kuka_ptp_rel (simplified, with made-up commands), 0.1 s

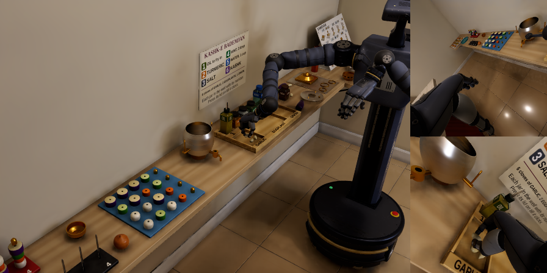R joints 74 57 -90 87 -129 98 -63, 532 -456 66, -9 -1 -100, 6 -100 0, 3, tips 15 35 124, 16 60 125, 7 45 62, -10 43 56, -22 42 51. L joints 86 18 -54 99 60 -101 45, 545 15 367, 0 0 -100, -93 37 0, 96, tips 15 12 123, 21 -106 124, 4 -106 125, -13 -107 122, -28 -104 102. Torso joints 676. Base. Camera 2098 474 1192, -68 -51 -53, -61 79 1

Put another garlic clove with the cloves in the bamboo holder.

R: PTP_REL {A1 -0.99, A2 -0.34, A3 -0.33, A4 -0.70, A5 -0.41, A6 -1.16, A7 0.50}
R: GRIP(0.0)
L: PTP_REL {A1 0.02, A2 -0.01, A3 0.00, A4 0.05, A5 0.01, A6 -0.04, A7 0.05}
